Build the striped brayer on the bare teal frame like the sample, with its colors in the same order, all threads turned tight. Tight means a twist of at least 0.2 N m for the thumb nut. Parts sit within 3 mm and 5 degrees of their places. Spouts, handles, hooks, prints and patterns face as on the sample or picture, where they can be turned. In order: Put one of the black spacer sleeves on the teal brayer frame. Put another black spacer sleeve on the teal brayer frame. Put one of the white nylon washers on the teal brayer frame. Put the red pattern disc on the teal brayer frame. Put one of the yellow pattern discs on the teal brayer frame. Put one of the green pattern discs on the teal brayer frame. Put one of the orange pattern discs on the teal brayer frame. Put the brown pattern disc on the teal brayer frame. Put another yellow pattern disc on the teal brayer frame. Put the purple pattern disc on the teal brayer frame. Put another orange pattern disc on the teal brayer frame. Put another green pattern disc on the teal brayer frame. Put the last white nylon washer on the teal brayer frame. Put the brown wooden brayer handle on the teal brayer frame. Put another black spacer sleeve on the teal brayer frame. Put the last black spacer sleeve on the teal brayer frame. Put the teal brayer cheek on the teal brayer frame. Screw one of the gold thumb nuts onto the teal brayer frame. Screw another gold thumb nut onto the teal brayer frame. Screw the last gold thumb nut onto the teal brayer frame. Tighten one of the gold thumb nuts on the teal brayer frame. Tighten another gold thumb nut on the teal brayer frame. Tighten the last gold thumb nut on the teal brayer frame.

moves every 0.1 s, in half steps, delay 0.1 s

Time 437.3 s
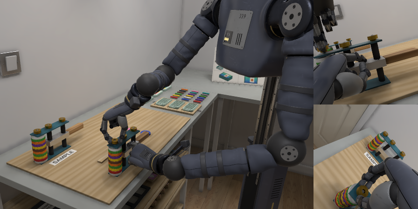C521 R469613449500600500401500514018t515530624i524561625m507563626r490542556l478542551e511576524 L489639460477573565577554467000t533422594i529390621m506460564r490463559l478462554e589591402

hold
hold
R497500503500496500500t500507498i500498499m500496498
R497500503502492499500t500501500i500499500m500499500
R497498503502478499500t500499500i500501500m500501500 Li492526505
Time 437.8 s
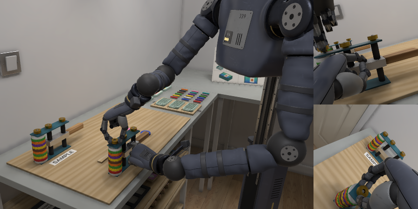C521 R469613449499600500401500513018t515529624i524561625m506563626r490542556l478542551e511576524 L489639460477573565577554467000t533422594i529390621m506460564r490463559l478462554e589591402

R496496501500460500500t499498500i500503500m500503500
R496496501499428498500t499497500i500504500m500504500
R498500501499400498500t499497500i500506500m500505500r500499502l500499501e464460589
R498502501500386500500t500497500m500503500r500499504l500498503
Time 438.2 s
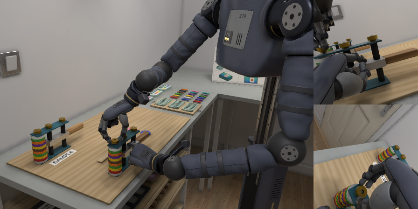C521 R469612449500600500403500476025t515526625i524565625m506567626r490542556l478542551e508574532 L489639460477573565577554467000t533422594i528390621m506460564r490463559l478462554e589591402

R498502501500384500500t500499500l501498506
R499500498499392498500r500499506l500500504
R499500498499402498500l500500502
R497500499497408499500r500499505l500500502
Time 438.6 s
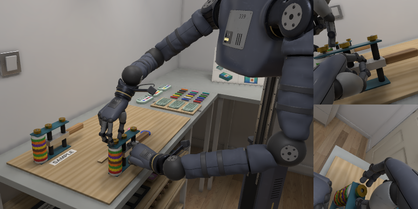C521 R469613449500600502449501414030t515524625i524569625m506569626r490541562l478540556e499562547 L489639460476573565577555467000t533422594i528390621m506460564r490463559l478462554e589591402

R496500501497412499500r500500502e456438496 Li494526505
R496500501497416499500r500500502
R496500499499416498500l500500501
R497500497499412498500 Li494526504
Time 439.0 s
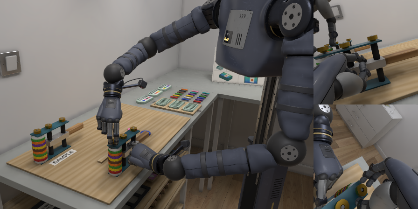C521 R469613450499600501509501400030t515524625i524569625m506569626r490540566l478540558e491551547 L489639460476573565577554467000t533422594i529390621m506460564r490463559l478462554e589591402

R497498497497406499500
R497500499499396498500
R497502499499390498500l501499501
R497502497500386500500e489472379 Li493526505
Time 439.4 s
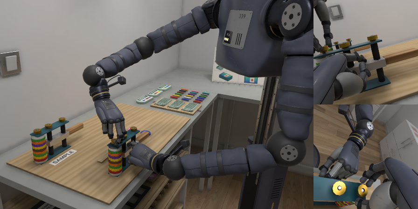C521 R469613449500600500572500431030t515524625i524569625m506569626r490540566l478540559e487549533 L489639460476573564577554467000t533422594i529391621m506460564r490463559l478462554e589591402

R497502499500386500500
R497500499503386501500e505462375
R498502501503386501500
R496500499501384502500
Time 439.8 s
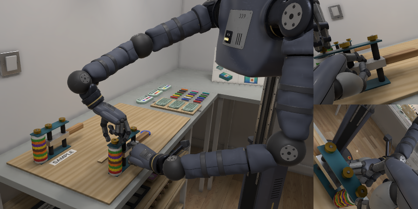C521 R470613449500600499600500506030t515524625i524569625m506569626r490540566l479539559e486543507 L489639460476573565577554467000t533422594i529391621m506460564r490463559l478462554e589591402

R496502501503398501500
R494502502503440501500
R494502502
hold
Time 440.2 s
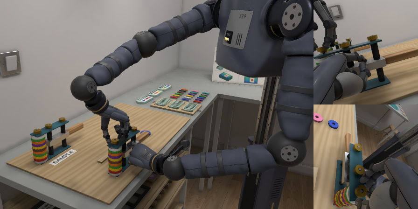C521 R470612449501600500580500560030t515524625i524569625m506569626r490540566l479539559e490540493 L489639460477573565577554467000t533422594i529390621m506460564r490463559l478462554e589591402

hold
Li494526506
Rt500503500i500498500m500498500
R497506499t500506500i500495500m500494500
R496510499t500506500i500495500
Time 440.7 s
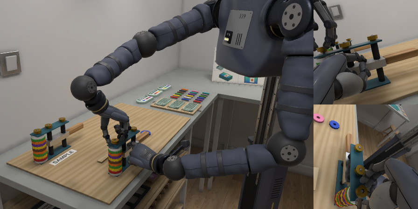C521 R469612449500600500580500560029t515525625i524568625m506569626r490540566l479539559e490540492 L489639460476573565577554467000t533422594i529390621m506460564r490463559l478462554e589591402

Rt500506500i500495500m500494500
R496506499500504500500t500501500i500494500m500499500 Li493526505
R496504499500514500500t500503499i500499500m500498499
R497504499500528500500t501509498i499497499m500495498r500500498l500500499
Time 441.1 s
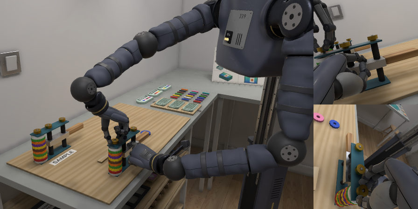C521 R469613449500600500581500559020t515529625i524563626m506565626r490540566l479539559e491540492 L489639460476573565577554467000t533422594i529390622m506460564r490463559l478462554e589591402

R496504501500556500500t501514496i498495498m500492497r500500497l500500497e487504534
R498502501500586500500t502512496r500500497l501500497
R497502499500604500500t502511497m500494498r500500497
R496502499497608499500t502512497m500493497r500500497l501501498e479524609
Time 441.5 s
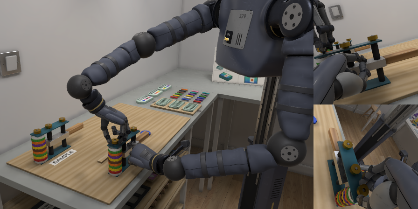C521 R469614449499600501597500523018t514531624i524563626m506564626r490540564l479539557e488541499 L489639460476573565577554467000t533422594i529390622m506460564r490463559l478462554e589591402

R496502501498608501500t501513496i499494498r500500497l500500498
R497502499500608500500t501514496i499493498m500492497r500500497l500500498
R497502499499608498500r500500497l500500498e507520616
R496502499498608501500l500501498
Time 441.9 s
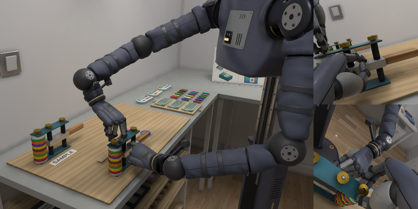C521 R469614449499600501585501447017t515531624i524563625m506564626r490540560l479539554e486547522 L489639460476573565577554467000t533422594i529390622m506460564r490463559l478462554e589591402

R496502499498602501500r500501498l500501498
R497502499498594501500
R497502499499588498500e518508557 Li493525504
R497502499499584498500r499501499l500501499e527528541
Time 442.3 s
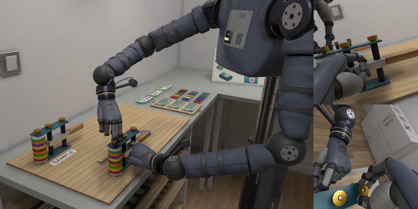C521 R469614449499600501527501404017t515531624i524563625m506563626r491541558l479540552e489548542 L489639460476573565577554467000t533422594i529390622m506460564r490463559l478462554e589591402

R495502498500582500500
R497502497500582500500
R495502498498586501500r500501499
R495502498498592501500 Li494525505
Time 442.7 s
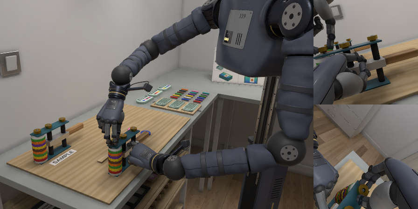C521 R470614449500600501475501403017t515531624i524563625m506563626r490541557l478541551e494555549 L489639460476573565577554467000t533422594i528391621m506460564r490463559l478462554e589591402

R495500498500600500500
R495500498500606500500
R493500498501610502500
R493500498503606501500
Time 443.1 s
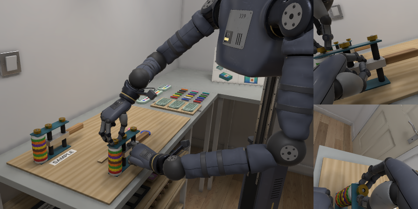C521 R470614449501600499419500441017t515531624i524562625m506563626r490542556l478541551e503568542 L489639460476573564577554467000t533422594i528390621m506460564r490463559l478462554e589591402

R496500499502588499500e526530417
R496500499502564499500
R496500499503534501500
hold
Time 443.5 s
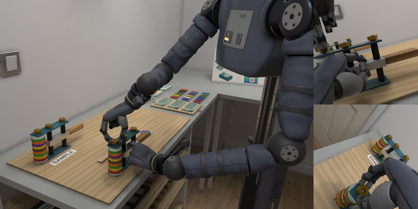C521 R469614449500600499401500510017t514530625i524562625m506563626r490542556l478541551e509575526 L489639460477573565577554467000t533422594i529390621m506460564r490463559l478462554e589591402

hold
R496500499502498499500t502511497i499496499m500495498r500501500 Li494525506
R496500499501494497500t501503499i500499499m500499499r500501500
R496496499501480497500t500499500i500501500m500501500r500499500
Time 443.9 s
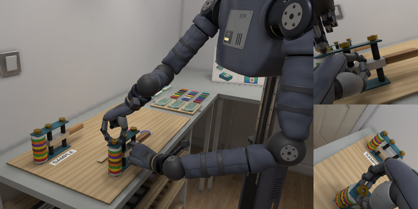C521 R469614449499600500401499515017t514530625i524562625m506563626r490542556l478541551e510575524 L489639460477573564577554467000t533422594i529390621m506460564r490463559l478462554e589591402

R496494499500462500500t500498500i500502500m500502500r500499500
R496496501500436500500t500497500i500504500m500503500
R497502503500412500500t500497500i500505500m500504500e467464582
R497502503500398500500t500497500i500505500m500504500r500498503l501498502
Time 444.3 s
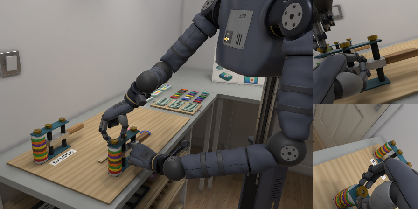C521 R469613449500600500401500487023t514527625i524564625m506565626r490542556l478541551e507573532 L489639460476573565577554467000t533422594i529390621m506460564r490463559l478462554e589591402

R498504501501396497500r500499506l500498505
R500502500499396498500r500499505 Li494525505
R498502501499398498500t501500500
R496502501499406498500r500500502l501500502
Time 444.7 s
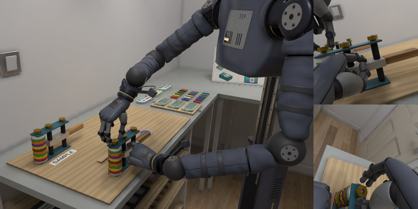C521 R469613449500600501436500423030t514524625i524569625m506569626r490540561l478539555e500562547 L489639460476573564577554467000t533422594i529390621m506460564r490463559l478462554e589591402

R496502499499412498500r500500502e457438498 Li494525505
R496502499499418498500r500500502l500500502
R494500500499420498500r500500502l500500502
R497502499499420498500r500500502 Li493525504
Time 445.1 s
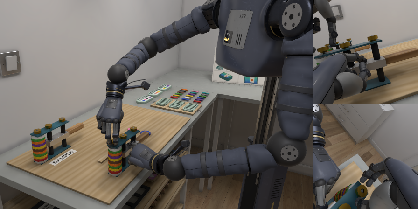C521 R469613449499600501495501400030t515524625i524569625m506569626r490540564l479539557e491550547 L489639460476573565577554467000t533422594i529390622m506460564r490463559l478462554e589591402

R497502499499412498500l501500501
R497502499499402498500
R497500499500396500500l500500501
R497500499500396500500e486478395
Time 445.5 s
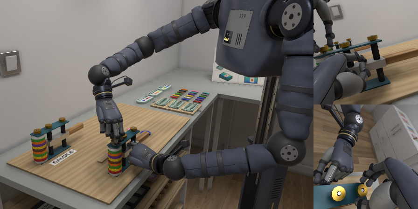C521 R469613449500600500556500417030t515524625i524569625m506569626r490540566l479539559e488549535 L489639460476573564577554467000t533422594i529390621m506460564r490463559l478462554e589591402

R497502499500396500500 Li493525505
R497502499500396500500e499468384
R497502499503396501500
R496500499503398501500
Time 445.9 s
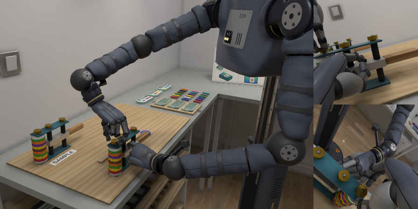C521 R469613449500600499598499478030t515524625i524569625m506569626r490540566l479539560e486544512 L489639460476573565577554467000t533422594i529390621m506460564r490463559l478462554e589590402

R496502501503396501500
R496502501503400501500
R496502501503434501500
R496502501501474502500
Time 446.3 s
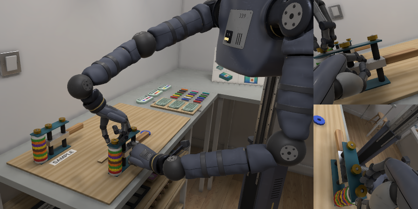C521 R469613449501600499587500550030t515524625i524569625m506569626r490540566l479539560e490540493 L489639460477573565577554467000t533422594i529390621m506460564r490463559l478462554e589590402

Li494526506
hold
hold
L504526499
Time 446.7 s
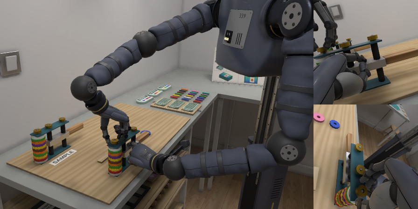C521 R469613449500600499580500560030t515524625i524569625m506569626r490540566l479539560e490540492 L489639460476573564577554467000t533422594i529390621m506460564r490463559l478462554e589590402

R497504499t500506500i499495500m500494500 Li493525505
R496508501 L504526499
R496510501t500506500i500495500m500494500
R496506499500502500500t500505499i500495500m500499499 Li493526505
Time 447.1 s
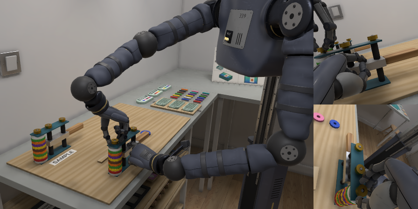C521 R469613449500600500580500559022t515528625i524566625m506565626r490540566l479539560e491540492 L489639460476573565577555467000t533422594i529390621m506460564r490463559l478462554e589590402

R497504499500510500500t500502499i500499500m500498499e496496499
R497502499500524500500t500506498i499498499m500496498l500500499
R496502501500548500500t501511497i499496498m500493498r500500497l501500497
R496502501499578498500m500494498
